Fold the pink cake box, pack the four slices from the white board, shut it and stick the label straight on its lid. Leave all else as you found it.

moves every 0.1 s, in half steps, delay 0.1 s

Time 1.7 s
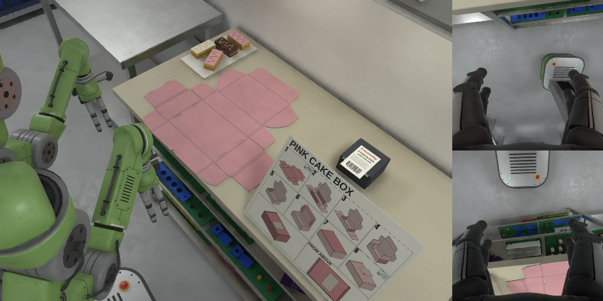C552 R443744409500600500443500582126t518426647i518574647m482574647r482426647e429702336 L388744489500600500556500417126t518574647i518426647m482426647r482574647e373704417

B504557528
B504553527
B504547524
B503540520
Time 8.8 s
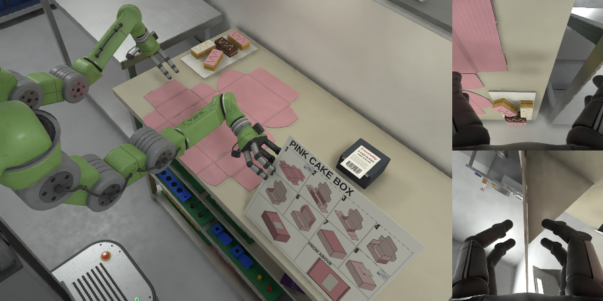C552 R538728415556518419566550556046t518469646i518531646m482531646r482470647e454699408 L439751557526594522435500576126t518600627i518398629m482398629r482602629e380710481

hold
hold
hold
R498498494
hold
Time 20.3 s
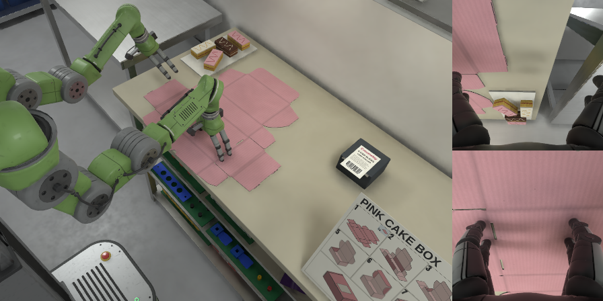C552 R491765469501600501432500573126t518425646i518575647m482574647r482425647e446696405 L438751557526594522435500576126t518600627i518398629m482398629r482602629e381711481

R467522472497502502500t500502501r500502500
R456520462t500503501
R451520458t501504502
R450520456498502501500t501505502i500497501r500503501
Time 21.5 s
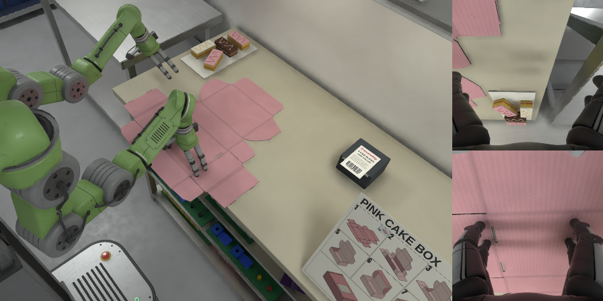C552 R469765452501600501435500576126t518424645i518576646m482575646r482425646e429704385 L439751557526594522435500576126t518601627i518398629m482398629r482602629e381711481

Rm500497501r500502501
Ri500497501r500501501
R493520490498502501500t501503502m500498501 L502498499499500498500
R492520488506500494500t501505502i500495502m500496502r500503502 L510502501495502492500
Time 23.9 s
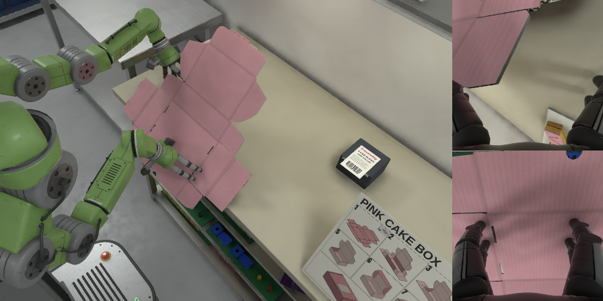C552 R467765450543582538434500575126t518426647i518573647m482574646r482424645e412715355 L463751527546580462451559564126t518601627i518399630m482398629r482602629e389698488

R511522502479500523500 L481498482495502515500
R512524504474500529500t500498499i500503499m500501500r500503502 L486512493505502518500i500497497
R513526506472500533500r500504503 L489518498512502521500i500496497
R513528506470500534500m500500501 L487522499515502519500
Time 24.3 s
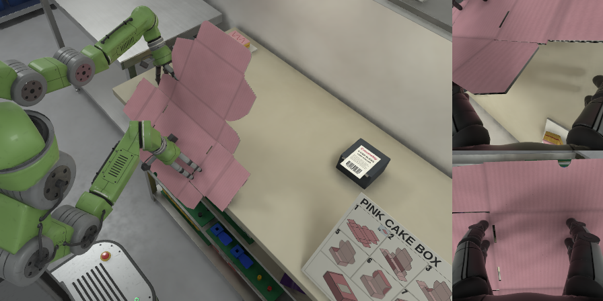C552 R467764450532591528434500575126t518428647i518572648m482574646r482422644e416712365 L458750523538584461445554563126t518601627i518399630m482398629r482602629e389698487

R514528503470500534500r500507503 L488520496517502518500i500496497
R513528501470500534500t500499500r500508504 L486520490515502516500
R510528501472502533500m500496502r500509504 L485516488516502513500
R507528500472500533500r500509504 L481518486515502512500i500496496
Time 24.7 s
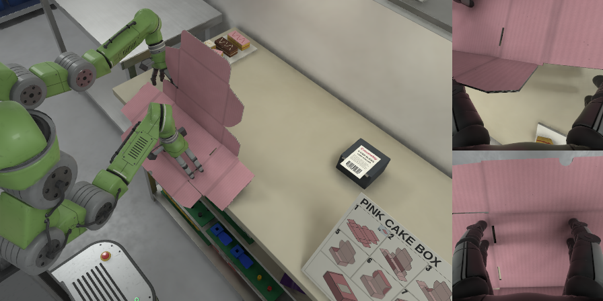C552 R468764451513599511434500575126t518426647i518574647m482577645r482422645e424706379 L454754523527591469439541567126t518601627i518398630m482398629r482602629e389702482

R506528498475500531500m500494503r500510504 L482516488515502512500
R504526495483502521500r500511504 L488510493510502508500i500496496
Rm500492503r500511504 L498504501507502503500i500497496
Ri500499500r500511504 L522502522508502495500i500498497
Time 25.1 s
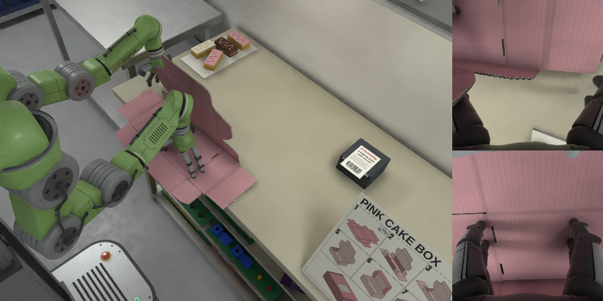C552 R469765451498600498433500574126t518426647i518575646m482578645r482423646e430702387 L451757522521595477436531570126t518600627i518397628m482398629r482602629e388705478

Rm500490503r500511504 L542506546517502489500
Rt500501500i500498501m500490504r500511504 L549508564523502487500
Ri500498501m500489504r500512504 L542512568528500489500
L523514576537496490500i500495495
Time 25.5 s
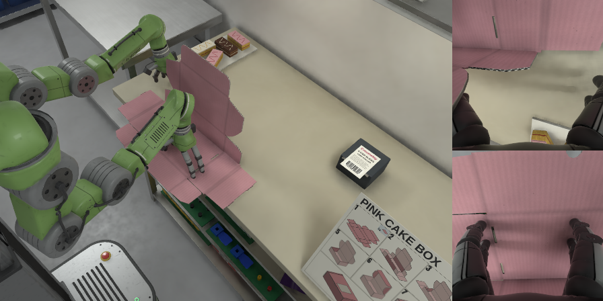C552 R469765451498600498433500574126t518426646i518575646m482578645r482424646e430702387 L459758531526596487438527574126t518600627i518400630m482398629r482602629e392702482

Ri500497501m500488505r500513504 L501514581542494491500
Rm500487505 L471512584534496494500i500494494
Rr500514505 L450508581525496498500
R496522493498502504500i500497501m500486505 L435500572519496500500i500496497
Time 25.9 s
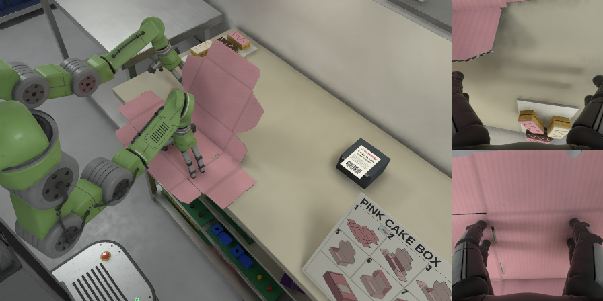C552 R469765451498600498433500574126t518426646i518575646m482577645r482424646e430702387 L457761548530595509437513577126t518600627i518400630m482398629r482602629e389705483

Ri500496501m500485505 L425492554514496500500i500497498
Rm500485505r500515505 L415478520511496502500
Rm500485505r500516505 L415468494508496504500
Rt501502501m500484505r500517505 L443476487
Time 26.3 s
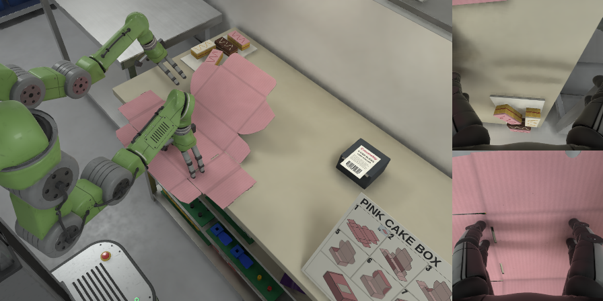C552 R469765452497600498433500574126t518425646i518574646m482576646r482423645e430702387 L441758557529594519435505576126t518600627i518397628m482398629r482602629e379711480

Ri500497502r500518506 L478490493
Rt501503501m500484505
Rm500483505r500518506
Rm500483506
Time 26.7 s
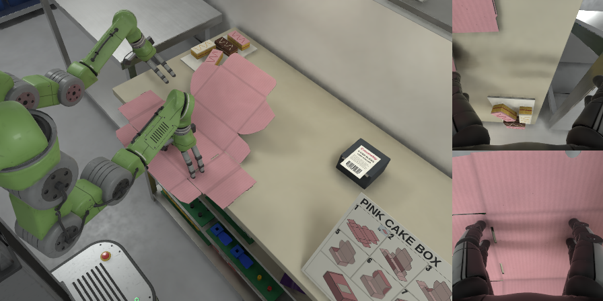C552 R469765451498600498433500574126t519425646i518574647m482576646r482424645e430702387 L436756556528594520434504575126t518600627i518397628m482398629r482602629e378712479

Rt500503502m500482506r500519507
hold
Rr500520507 L503498498
Rm500482506r500520506
hold
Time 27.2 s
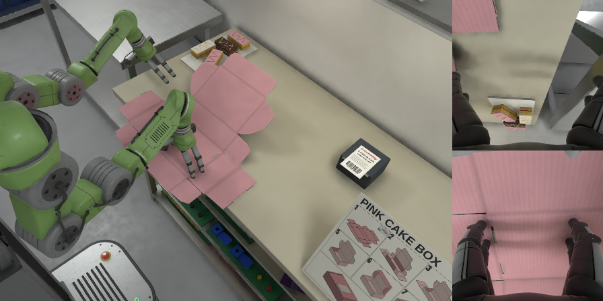C552 R469765451498600498433500574126t519426647i518574647m482575646r482424646e430702387 L436756556528594520434504575126t518600627i518397628m482398629r482602629e378712479

Rm500481506r500521506
hold
R501504490t500496497i500503498m500487503r500514503 L506498477t500494505i500507505m500507504r500493504
R507470488t500489493i500510494m500495500r500507500 L519496437t500489509i500513508m500513508r500487508
R532452484502502499500t500482487i500518488m500506494r500495494 L527494406501498502500t500488510i500513508m500513508r500487508
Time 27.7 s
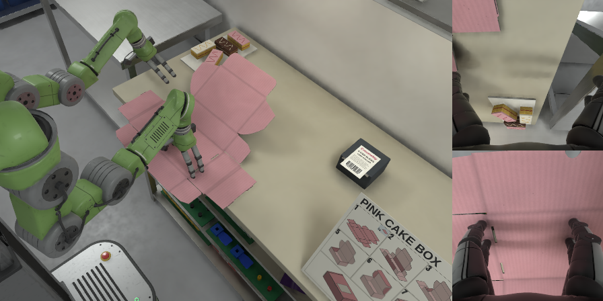C552 R469764451497600497433500574126t519425646i518575646m482570648r482431648e430701387 L437756553528594520434504575126t518598629i518400630m482402631r482598631e378714476

R573454476507500493500t500480486i500521487m500524487r500475487 L529490392t500488509i500512507m500512508r500488508
R604476465509500492500t500482486i500521486m500531483r500467483 L528488390t500489508i500511507m500511508r500489508
R622486463511500488500t500489491i500514491m500525486r500473486 L529490392501498502500t500489507i500512508m500512508r500488508
R629492463510498486500i500507495 L530494396t500490506i500511507m500512507r500488507
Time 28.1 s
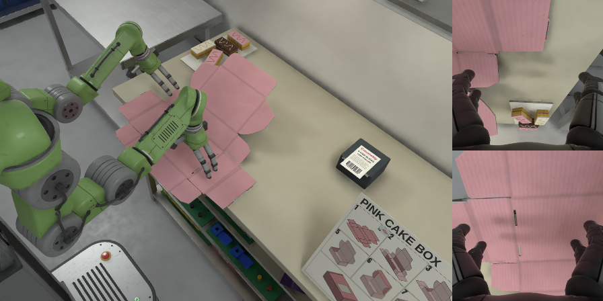C552 R485757446501600502433499575126t519401630i518598632m482593635r482407635e436700386 L443754532527594521434502575126t518583641i518415640m482416641r482584641e376720463

R629494463512498485500m500506496r500494496 L531494398t500493504i500509505m500506503r500494503
R629492463512498485500e528504496 L530494396500500500500t500500501i500504502m500505502r500495502e497516456
R629490463512500485500e527498494 L529494395500498500500t500501500i500503502m500502501r500498501e499516458
R631490462512500485500 L528492393t500499500
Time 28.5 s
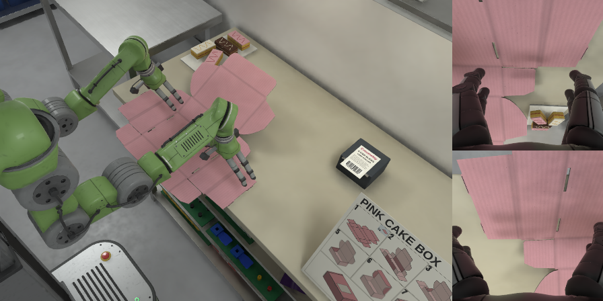C552 R512756439510599510432499574126t519399627i518602629m482603628r482397629e447700385 L449753511526594523433501574126t518576646i518424645m482425646r482575646e375723453

R632490464512498485500 L529490395t500499500i500502501m500504502r500496502
R627494467512498485500 L528496400498500501500t500498501m500500501r500500501
R618496472512500485500 L527500410501498502500
R601506493512500485500 L520510429
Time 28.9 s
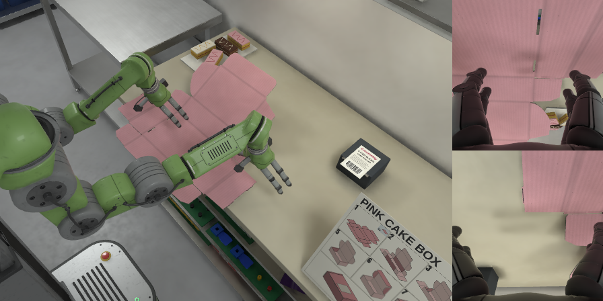C552 R538755433518597518432499573126t519399627i518602629m482603629r482397629e461698384 L455752491525594523432500573126t518575646i518426646m482426647r482574647e375723445

R579522525512500485500 L511522452501500497500
R556534552510500486500 L502534474
R540538565508500487500 L498540489501500497500
R518532564505500489500 L496542498502500496500
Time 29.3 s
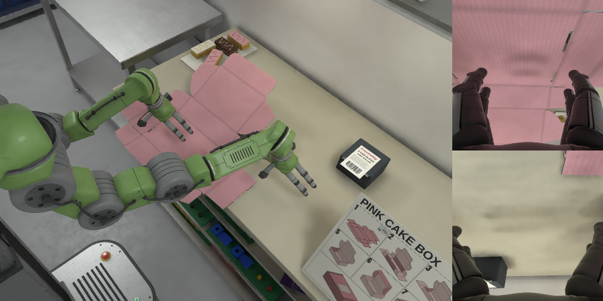C552 R554760438525594525431499573126t519399627i518602629m482603629r482397629e471695389 L458757482526593525431500573126t518574647i518426646m482425647r482575647e373725442

R492522558504500492500 L497540499
R470512553 L497532499
R460506548 L497528499
R458498545502500503500 L494526499
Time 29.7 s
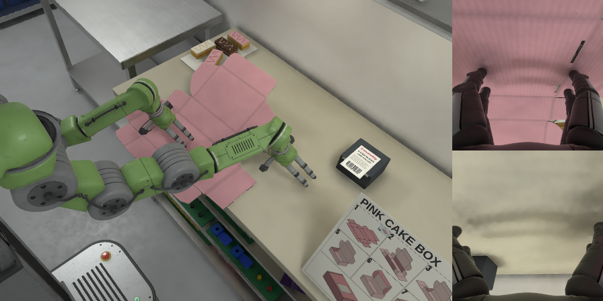C552 R553765450528592527431500573126t519399627i518602629m482603629r482397629e469696394 L458763482528593526431500573126t518575646i518426646m482425647r482575647e371727441

R458492542504496509500 Lt500498501
R465478535504494517500 Lt501497501
R473460525504492524500 L496526501
R471452517504494528500 Li500499501
